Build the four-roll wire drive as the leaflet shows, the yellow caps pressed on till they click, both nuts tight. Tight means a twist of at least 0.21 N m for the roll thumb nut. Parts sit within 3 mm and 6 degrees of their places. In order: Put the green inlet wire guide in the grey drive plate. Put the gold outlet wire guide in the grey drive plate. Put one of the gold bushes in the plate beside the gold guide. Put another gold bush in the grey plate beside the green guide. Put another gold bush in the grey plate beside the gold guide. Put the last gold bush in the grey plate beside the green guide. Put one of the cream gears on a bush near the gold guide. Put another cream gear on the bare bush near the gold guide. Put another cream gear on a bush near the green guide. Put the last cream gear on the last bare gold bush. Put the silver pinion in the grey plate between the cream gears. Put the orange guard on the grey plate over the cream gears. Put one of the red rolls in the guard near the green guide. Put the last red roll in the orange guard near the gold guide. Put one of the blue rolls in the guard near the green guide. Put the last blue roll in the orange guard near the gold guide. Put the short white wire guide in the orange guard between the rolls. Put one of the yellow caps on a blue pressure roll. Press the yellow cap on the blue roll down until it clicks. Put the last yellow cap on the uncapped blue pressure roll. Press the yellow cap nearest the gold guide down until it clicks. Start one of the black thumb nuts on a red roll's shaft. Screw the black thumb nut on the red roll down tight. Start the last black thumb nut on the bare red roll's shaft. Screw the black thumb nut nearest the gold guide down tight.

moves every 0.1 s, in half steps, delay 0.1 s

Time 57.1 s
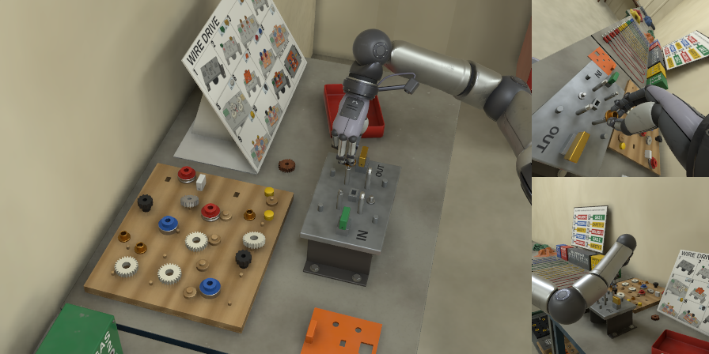C545 R540730496500600500454500411008t513529605i520550605m505550605r492536547e615715519

hold
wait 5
R501502498499500502500
R502504501495500504500
R504506502495500504500
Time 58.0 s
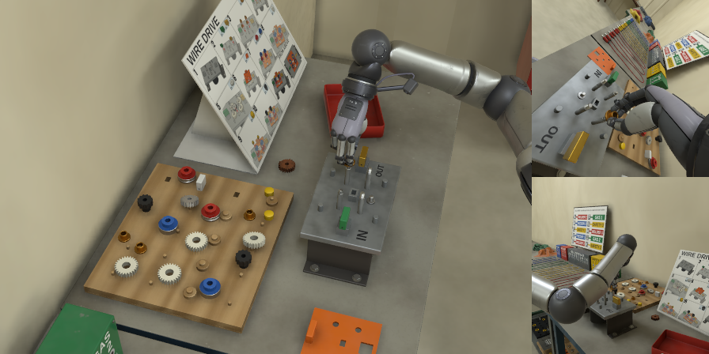C545 R539730496500600500454500411008t513529605i520550605m505550605r492536547e615715519

R504508502495500504500
R502514501496500503500
R501518498
R499516497
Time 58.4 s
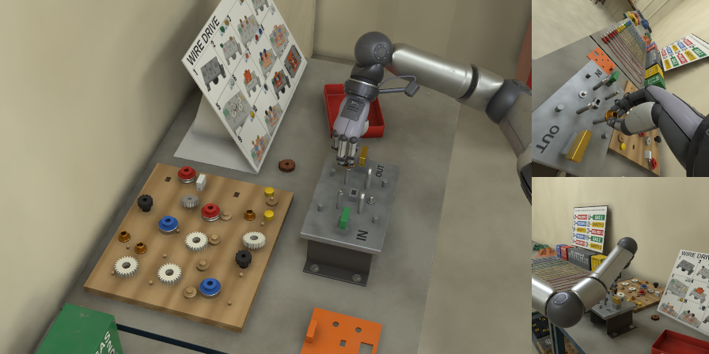C545 R540731496498600497454497411008t513529605i520550605m505550605r492536547e617717519

R499510497
R499506497
R501506498
hold
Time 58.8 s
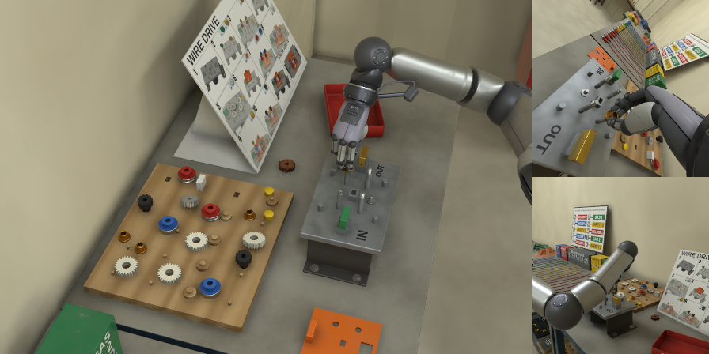C545 R540734496498600496454496411008t513529605i520550605m505550605r492536547e617718518

hold
hold
R499512497
R499526497
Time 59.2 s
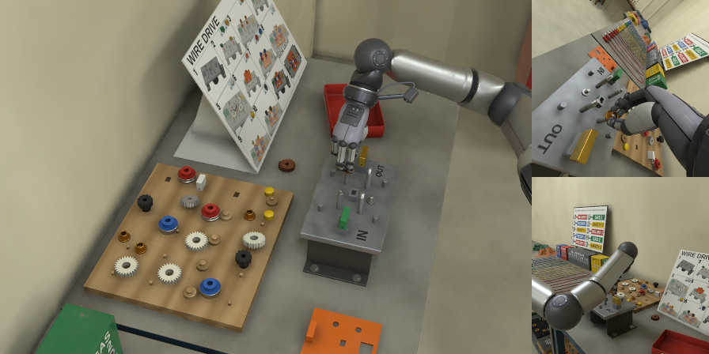C545 R540735496498600496454496411008t513529605i520550605m505550605r492536547e618718518

R501540498
R500542500
R500536500
R499526497t501506498i500496498m500499500
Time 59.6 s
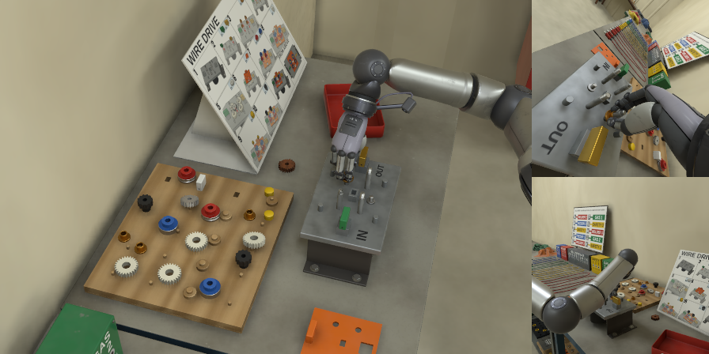C545 R540742496498600496454496411008t513529605i520550605m505550605r492536547e619719518

R499514497t500502500i500499500
Rt500499500i500501500m500501500
Rt500498500i499502500m500502500
Rt500497500i499503500m500504500
